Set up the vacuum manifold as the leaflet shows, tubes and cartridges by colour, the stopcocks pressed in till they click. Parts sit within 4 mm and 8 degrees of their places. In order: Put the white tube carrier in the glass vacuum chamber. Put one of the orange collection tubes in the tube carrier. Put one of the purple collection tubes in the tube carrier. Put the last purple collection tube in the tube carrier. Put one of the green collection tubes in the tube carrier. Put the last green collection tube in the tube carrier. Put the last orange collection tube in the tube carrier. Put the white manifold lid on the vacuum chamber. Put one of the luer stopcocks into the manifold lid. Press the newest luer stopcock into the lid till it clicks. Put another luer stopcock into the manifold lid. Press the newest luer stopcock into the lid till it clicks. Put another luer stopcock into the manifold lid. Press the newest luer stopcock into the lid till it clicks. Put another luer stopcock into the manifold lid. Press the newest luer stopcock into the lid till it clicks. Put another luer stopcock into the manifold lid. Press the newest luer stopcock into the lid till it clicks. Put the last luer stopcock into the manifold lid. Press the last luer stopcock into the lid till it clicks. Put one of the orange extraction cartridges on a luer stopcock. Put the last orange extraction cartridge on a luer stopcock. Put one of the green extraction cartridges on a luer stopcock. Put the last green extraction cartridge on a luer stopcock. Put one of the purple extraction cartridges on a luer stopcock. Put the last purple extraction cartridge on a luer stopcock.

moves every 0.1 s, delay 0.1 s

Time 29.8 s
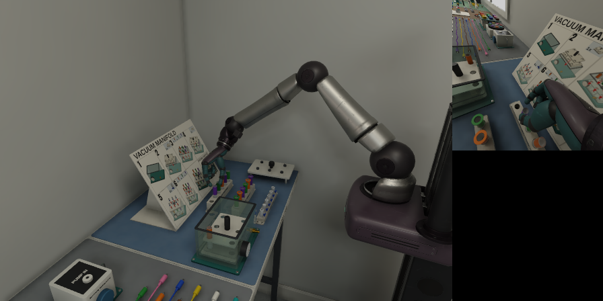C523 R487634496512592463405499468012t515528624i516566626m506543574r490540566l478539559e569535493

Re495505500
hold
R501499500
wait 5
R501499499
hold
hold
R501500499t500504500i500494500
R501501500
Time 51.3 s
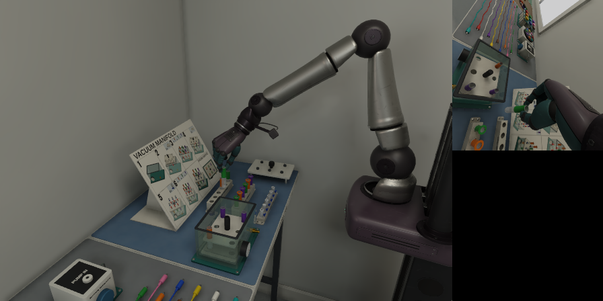C523 R495605466479595523426499433003t516533624i516559625m507545563r490541557l478541552e598506465

R489514441499487501500
R489523453499489501500
R491530467500492501500
R495530483
R498524492
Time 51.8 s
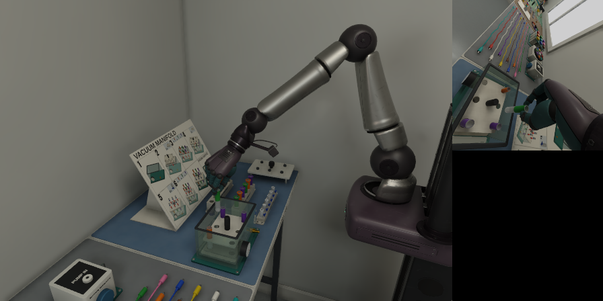C523 R491612443474595518439498421003t516533624i516559625m507545563r490542556l478542551e588510467

R501513498
hold
R502501501
hold
hold
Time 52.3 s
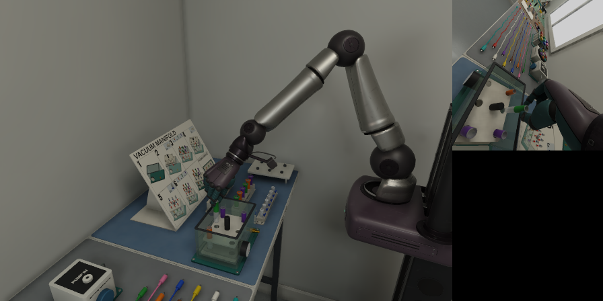C523 R490619441473595518440498420003t516533624i516559625m507545563r490542556l478542551e584512470

hold
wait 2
R501501501
R501507501
R501515501
R502524500
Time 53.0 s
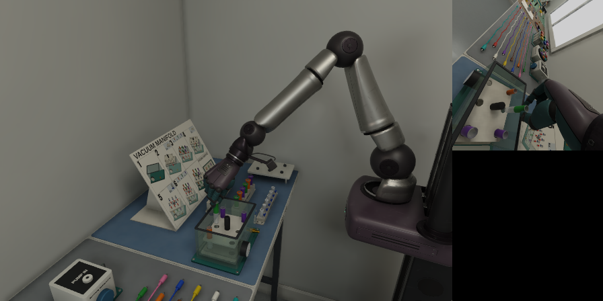C523 R490621441473595518440498420003t516533624i516559625m507545563r490542556l478542551e583513471

R502530500499500501500
R502529500
R501522501
R501512500
Rt502510497r500501500
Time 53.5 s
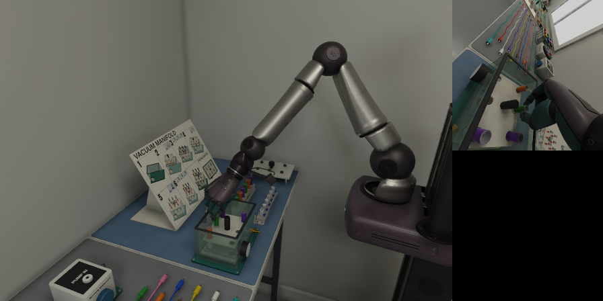C523 R490632441473595517440497420003t516533624i516559625m507545563r490542556l478542551e576520479

hold
hold
hold
hold
hold
R501500501t500505499i500495499
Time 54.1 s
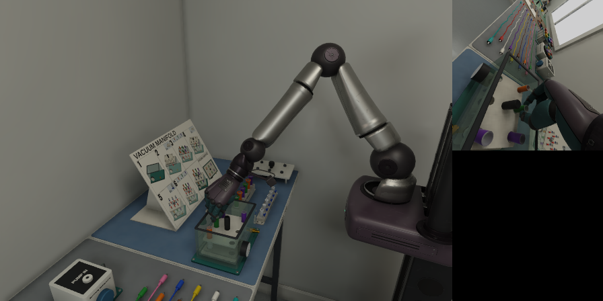C523 R490633441473595517440497420003t517533624i516559625m507545563r490543556l478542551e576521480

Rt499500500i500499500
Rt500498500i500502500
R502498500t500496500i500504500
R502492500
R502484501i500504500m500500501r500500501l500499501
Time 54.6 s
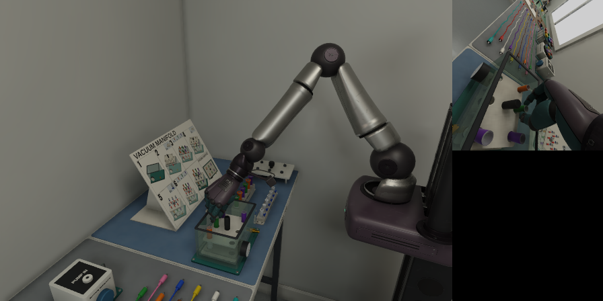C523 R490633441473595517440497420008t516530624i516562626m507545563r490543556l478542551e576521480

R503473506t499499500m500498504r500498503l500498503
R506466514t499499500i499502499m500499504r500497504l501498505e525479483
R509465530i499501500m500499507r500497505l501499503e530481490
R512470543499500499500i499501500m500500503r500499506l501498503e530486500
R512478555498500496500m499500502l501498503
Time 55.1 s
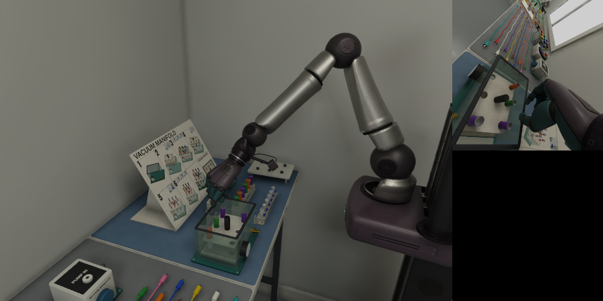C523 R492621447473595517440497420011t516529624i515566625m507543569r490540561l478540555e584514475

R511484560496499494500m499500502r500501503
R510489562495499492500r500500502
R509492563494500491500m500500502r500500501l500500501
R508494563494500490500m500500502r500500501
R506496563493500490500m500500502l500501501
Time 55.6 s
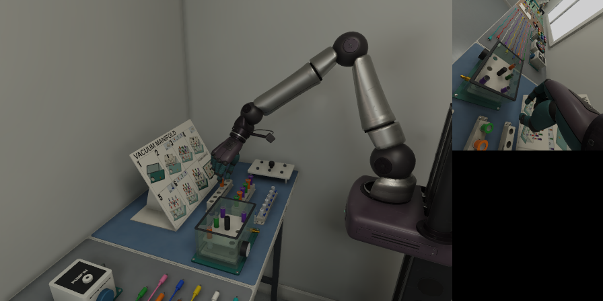C523 R496615474482598511440498420011t515529624i515566626m506543572r490540566l479538558e591514481

R505498564493500490500m500500502
R505500564494500490500m500501502l500501501
R504502564494500490500
R503505563494500490500
R502509562494500490500
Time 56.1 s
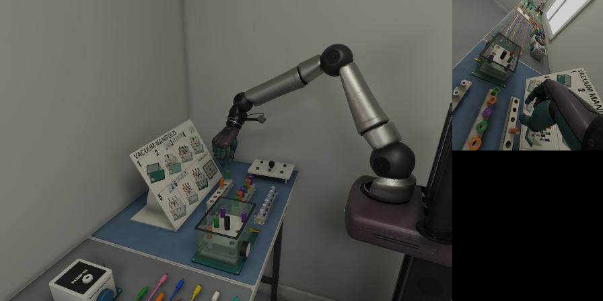C523 R498615502497600500440499420011t515528624i515566626m506544574r490540566l478539559e586523492

R502515560494500490500
R501523553495500492500
R501531544496500494500
R501538528498500496500
R501541514
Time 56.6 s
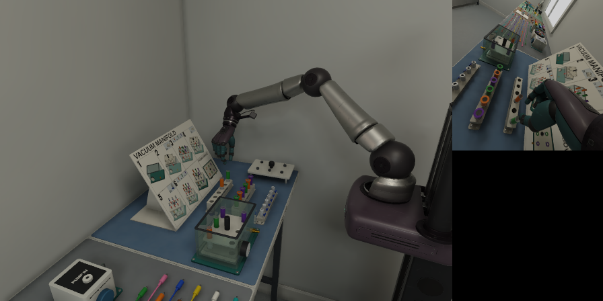C523 R499624526510599492440499420011t515528624i515566626m506544574r490540566l478539560e577542506

R500535504
R500525500
R501513499
hold
hold
